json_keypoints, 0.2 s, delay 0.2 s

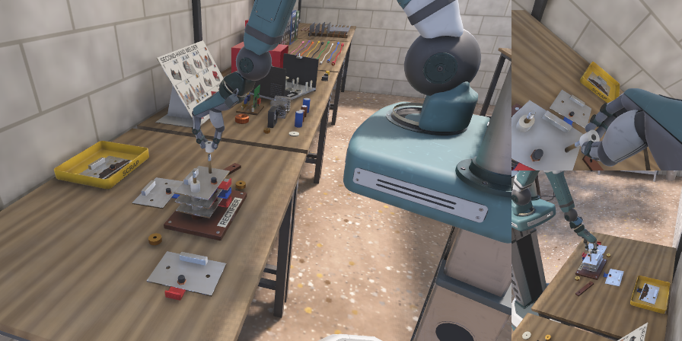R 519 83 178, -1 0 -100, 99 14 -1, 13, tips 15 33 124, 24 60 126, 6 62 125. Base. Camera -23 687 552, 48 -73 -49, -83 -56 2
{"arm": {"points": [519.8, 83.0, 297.7, 502.5, 80.7, 177.8, 535.5, 85.5, 177.6], "thumb": [14.8, 32.6, 124.3], "index": [23.9, 59.7, 125.7], "middle": [6.0, 62.2, 125.2]}, "base": [0.0, 0.0, 0.000]}

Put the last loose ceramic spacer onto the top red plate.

{"arm": {"points": [517.4, 83.1, 292.8, 509.7, 82.9, 172.6, 530.0, 85.8, 173.0], "thumb": [16.1, 43.7, 121.2], "index": [22.7, 53.5, 123.6], "middle": [5.9, 57.7, 123.7]}, "base": [-0.1, 0.0, 0.000]}
